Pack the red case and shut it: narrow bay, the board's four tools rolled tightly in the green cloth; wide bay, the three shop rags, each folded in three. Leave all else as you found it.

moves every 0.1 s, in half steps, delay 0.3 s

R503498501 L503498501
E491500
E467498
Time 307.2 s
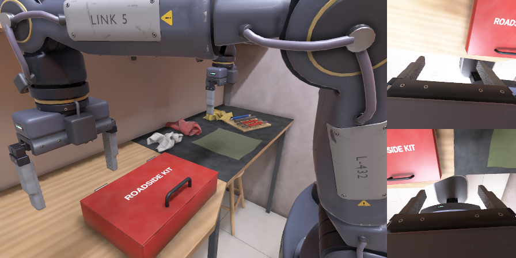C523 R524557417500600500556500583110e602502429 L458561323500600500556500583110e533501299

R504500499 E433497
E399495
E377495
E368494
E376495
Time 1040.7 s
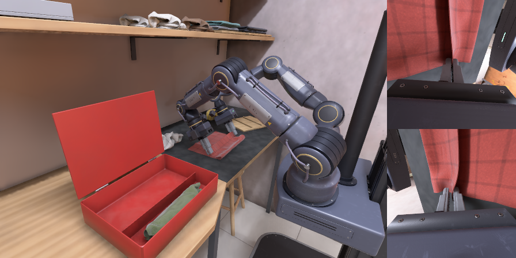C523 R560621513548582467432558546008e600535524 L524621460548582468567442454006e532530423

R484496508506500506500 L485496510503500505500
R484498508504500507500 L485498510503500505500
R485498510504500507500 L485498510504500507500
R483496511504500507503 L483496511506500508504
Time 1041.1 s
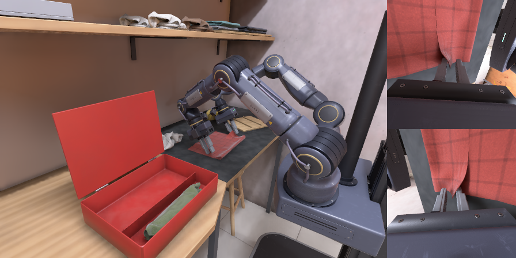C523 R559619513546583469431556547019e601533524 L524620461546583469568444453017e533529423

R476496514507500510500 L477496516508500512500
R466498518511500517500 L470498523511500517506
R458498521515500522500 L465498526513500520500
R455496523516500523504 L462496530516500523509
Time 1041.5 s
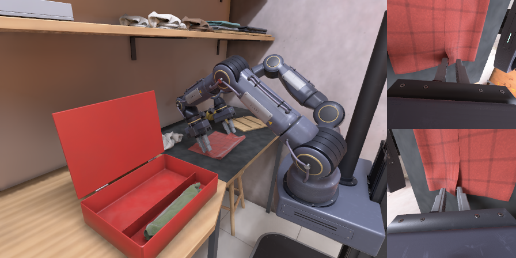C523 R556619515543586471429552548022e601533523 L521619463543585471570448452017e533529423

R453496524516500523500 L459496532517500525500
R453498524516500523500 L457496533517500525500
R453498524517500525500 L459496532517500522500
R454496521516500523500 L461496531517500522500
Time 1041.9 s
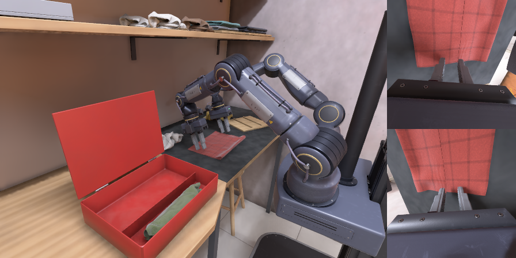C523 R547619520530593480423536552026e601532522 L513619469530593479577463447026e534528423

R472496512510500515500 L476498518510500515500
R491496504504500507503 L492498506
hold
hold
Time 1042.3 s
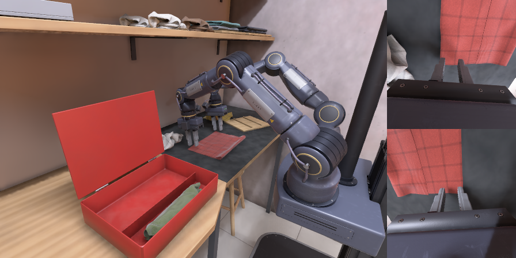C523 R537619525514599491419517555026e601530521 L504618476514599491581483444026e535526423

hold
hold
hold
R499510498503500505500 L500510500504500507503
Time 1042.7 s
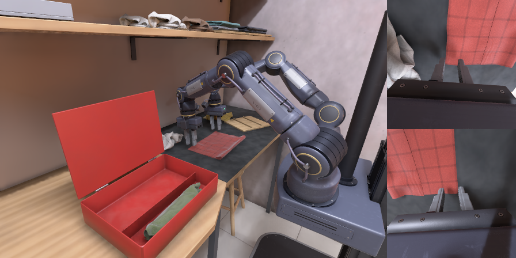C523 R536618526511599492418514556029e601529520 L503618477512599492582486444026e536526423

R497520499508500512500 L500520500508500512500
R499522498509500513500 L500522500509500513500
R499514498507500510500 L500514500507500510500
R499508498 L500508500503500505500
R499506498502500503500 L500506500502500503500
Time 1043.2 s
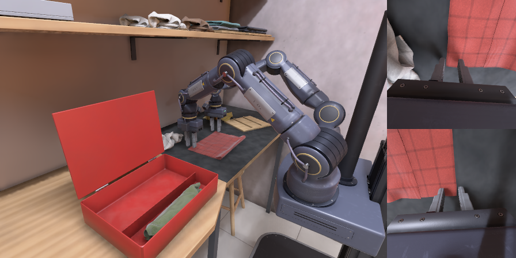C523 R535621526506600496418507556029e602529520 L502621477507600495582492444026e536525422

R502506499 L502506499
R502504499501500502496 L502504499501500502496
R503502498 L503502498
R505502497500500500492 L505502497500500500492
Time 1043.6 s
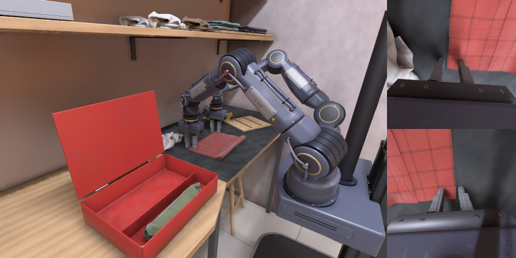C523 R535623526503600498417503556029e603528520 L502623477503600498582497443029e537524422

R507502496 L507502496
R505502497500500500496 L507502496502500499489e505498504
R505502497 L504502495e505498504
R507502496500500500495 L506502494500500500495e501500502
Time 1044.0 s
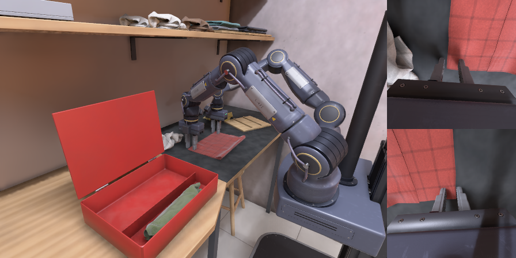C523 R536623525502600498417503556021e603527520 L503623477502600498582497443022e537523422

R508502494 L507502493
R508502494500500500496 L508502494500500500495
R508504494 L508502494
R508504494499500498497 L508504494499500498497
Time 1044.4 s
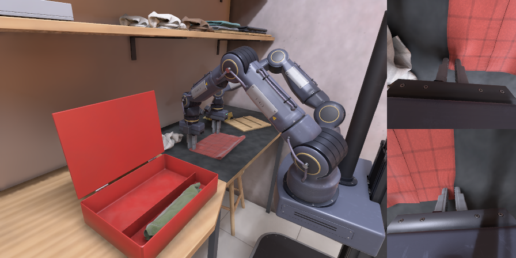C523 R536623525502600499417502556014e604527520 L503623477502600499582498443014e538522422

R510504493 L510504493
R511506495
R511506495 L509506492
R510506493 L509506492
